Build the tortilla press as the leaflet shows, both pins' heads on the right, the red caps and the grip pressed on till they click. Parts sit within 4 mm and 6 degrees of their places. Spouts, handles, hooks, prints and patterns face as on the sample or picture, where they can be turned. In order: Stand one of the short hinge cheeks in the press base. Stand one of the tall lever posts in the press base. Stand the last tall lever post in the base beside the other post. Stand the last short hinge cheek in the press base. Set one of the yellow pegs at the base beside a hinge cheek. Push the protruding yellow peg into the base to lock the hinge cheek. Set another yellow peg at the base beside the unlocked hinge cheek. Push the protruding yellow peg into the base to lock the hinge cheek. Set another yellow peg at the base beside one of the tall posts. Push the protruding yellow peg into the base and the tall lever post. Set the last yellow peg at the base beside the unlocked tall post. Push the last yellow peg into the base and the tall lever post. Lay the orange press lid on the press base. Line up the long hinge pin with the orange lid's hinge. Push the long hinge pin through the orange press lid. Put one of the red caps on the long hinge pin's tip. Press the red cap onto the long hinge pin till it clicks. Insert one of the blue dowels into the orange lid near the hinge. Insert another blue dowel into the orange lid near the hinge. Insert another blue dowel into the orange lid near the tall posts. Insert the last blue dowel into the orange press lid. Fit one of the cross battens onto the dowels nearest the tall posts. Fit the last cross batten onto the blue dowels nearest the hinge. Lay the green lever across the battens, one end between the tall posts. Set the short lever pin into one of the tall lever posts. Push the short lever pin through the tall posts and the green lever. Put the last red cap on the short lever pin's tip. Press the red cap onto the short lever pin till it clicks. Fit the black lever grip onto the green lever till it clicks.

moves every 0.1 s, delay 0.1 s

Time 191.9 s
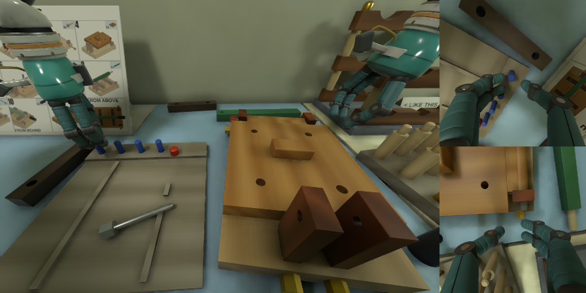C540 R570538323475597503512500599027t500478646i512522647m488522646e622456261 L433548315499600500452500588027t500523646i512479646m488479647e383468266 E500540

L500508500
hold
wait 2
Lt500495500i500504500m500506499
hold
Lt500495500i500504500m500506500
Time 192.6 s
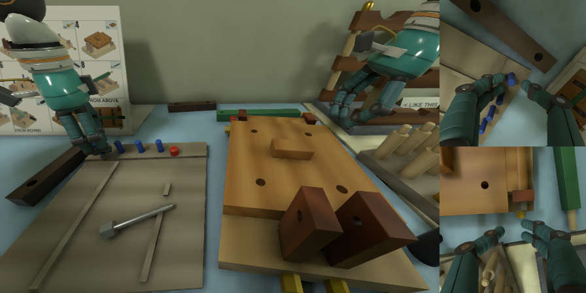C540 R570538323475597503512500599027t500478646i512522647m488522646e622456261 L433550315499600500452500588021t500519646i512481646m488482647e383469267 E500540

Lt500495500i500504500m500505500
Lt500495500i500504500m500504500
Lt500495500i500504500m500505500
Lt500495500i500504500m500505500
Lt500495500i500504500m500505500
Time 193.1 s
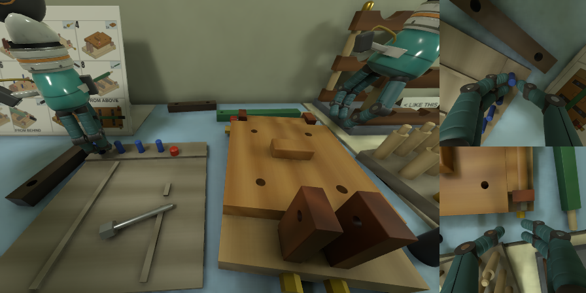C540 R570538323475597503512500599027t500478646i512522647m488522646e622456261 L433550315499600500452500588008t500513646i512487646m488489647e383469267 E500540

Lt500495500i500502500m500505500
Lt500501500i500499500m500505500
Lt500497498i500504498m500502499
L500500500t500491496i500509497m500505497
Lt500485493i500512495m500508495
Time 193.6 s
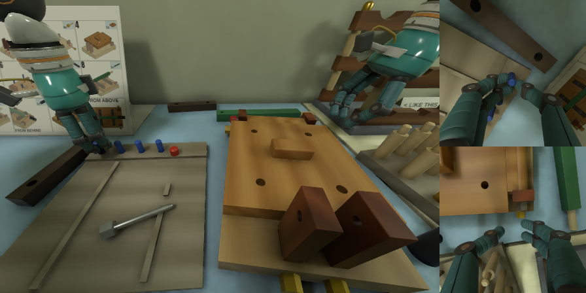C540 R570538323475597503512500599027t500478646i512522647m488522646e622456261 L433550315499600500452500588003t500511645i512487647m488494646e383469267 E500540

Lt500486493i500513495m500508496
Lt500488494i500514494
Li500515494
hold
hold
L500492500
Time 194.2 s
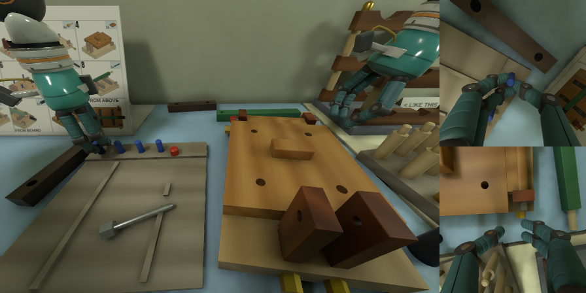C540 R570538323475597503512500599027t500478646i512522647m488522646e622456261 L433550315499600500452500588000t500507644i512486647m488499643e383469267 E500540

L502482500
L510470501500501500500
L521463500500504500500
L535462500499507501500
L547466501498509502500
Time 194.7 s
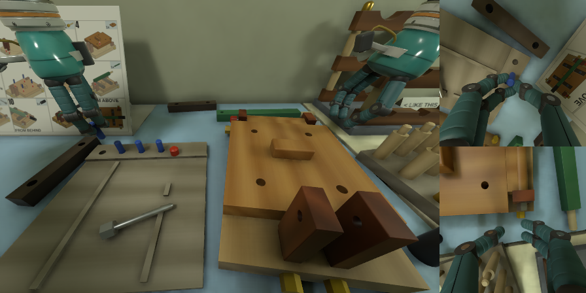C540 R570538323475597504512500599027t500478646i512522647m488522646e622456262 L442534316499600500457500590000t500507644i512486647m488499643e386463270 E500540

L555474502497511502500
L559481502497513501500e544494530
L561489501497514501500e549496529
L561495501498514501500
L561500501497514501500
